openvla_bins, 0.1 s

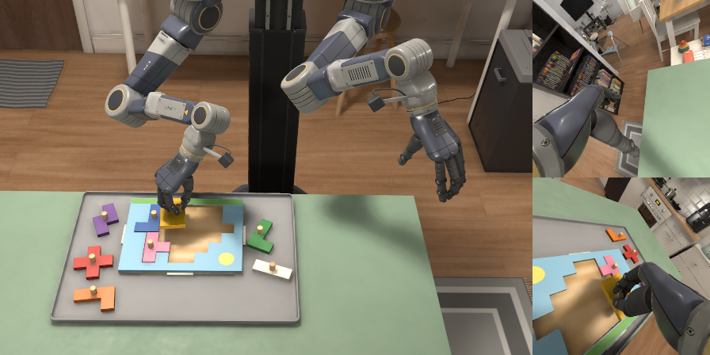R -210 70 1488, -2 72 70, -80 41 -44, 5, tips 15 35 125, 24 55 125, 6 55 126, -10 42 56, -22 42 51. L 312 0 1234, -3 70 71, -58 -59 56, 96, tips 15 12 123, 21 -106 124, 4 -106 125, -13 -107 122, -28 -104 102. Base. Camera 1990, 3 -70 -71

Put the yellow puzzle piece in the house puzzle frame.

128 131 132 128 129 129 0 128 128 128 128 128 128 128 128 128 128 128 128 128 128 128 128 128 128 128 128 128 255 128 128 128 128 128 128 128 128 128 128 128 128 128 128 128 128 128 128
